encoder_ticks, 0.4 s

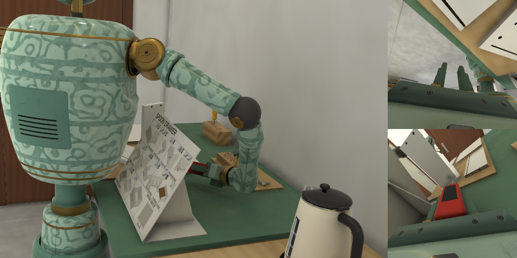R joints -24 70 -31 84 -16 76 -148, 258 -361 72, 49 86 -15, 75 -50 -44, 42. L joints 81 22 -107 63 142 -116 -122, 441 198 100, -52 14 -84, -35 -93 7, 26. Torso joints 393. Base. Camera -1149 -681 644, 93 23 -28, 26 -96 7
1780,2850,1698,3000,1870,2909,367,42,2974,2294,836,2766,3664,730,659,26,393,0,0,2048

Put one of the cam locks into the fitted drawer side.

1770,2849,1696,3002,1851,2928,347,32,2974,2294,836,2767,3663,731,659,26,393,0,0,2048
